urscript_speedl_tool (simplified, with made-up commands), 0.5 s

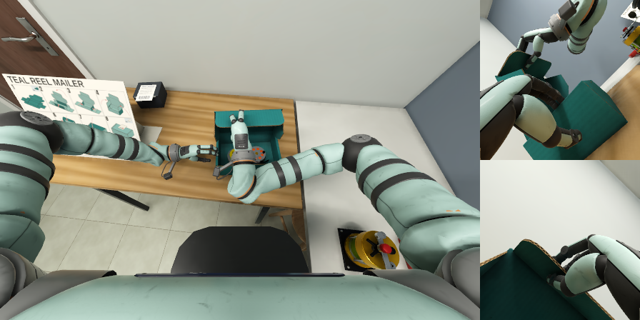R -9 352 345, -5 32 95, -1 -95 32, 0, tips 14 33 103, 24 43 104, 2 44 102. L -106 517 313, 78 62 10, -62 79 -3, 45, tips 13 -11 104, 17 -68 106, 3 -68 105. Base. Head 0 53. Camera 581, 0 87 50, 100 0 0

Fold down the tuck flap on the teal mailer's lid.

right: speedl(in_tool([0.000, -0.044, -0.027, 0.00, 0.00, 0.00]), a=5)
right: rq_move(255)
right: set_thumb([0.001, 0.004, -0.003])
right: set_index([0.000, 0.000, 0.000])
right: set_middle([-0.001, 0.007, 0.007])
left: speedl(in_tool([0.001, -0.001, -0.001, 0.00, 0.00, 0.00]), a=5)
left: rq_move(163)
left: set_thumb([0.000, 0.000, 0.000])
left: set_index([0.000, 0.000, 0.000])
left: set_middle([0.000, 0.000, 0.000])
set_base([0.000, 0.000, 0.000])
set_head([0.00, 0.00])
